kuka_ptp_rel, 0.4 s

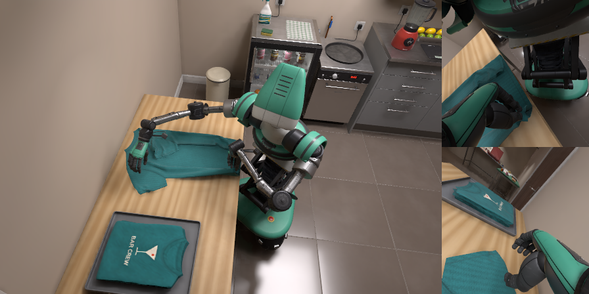R joints 73 55 -36 71 84 -62 -25, 691 -373 125, 20 11 -97, 87 44 23, 51, tips 14 13 124, 22 80 126, 4 79 126, -13 79 122, -27 82 109. L joints 83 13 -70 117 90 -98 -40, 300 -60 79, 24 20 -95, 75 58 31, 0, tips 15 -40 125, 21 -54 127, 5 -53 125, -13 -48 122, -27 -49 109. Torso joints 151. Base. Camera 1094 540 1364, -49 -45 -75, -72 70 5

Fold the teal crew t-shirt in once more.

R: PTP_REL {A1 2.97, A2 -7.67, A3 -3.94, A4 -9.26, A5 -4.87, A6 -0.66, A7 -1.77}
R: GRIP(49.3)
R: SET_thumb({thumb_x 0.5, thumb_y 1.0, thumb_z 0.9})
R: SET_index({index_x -1.1, index_y -1.3, index_z 0.1})
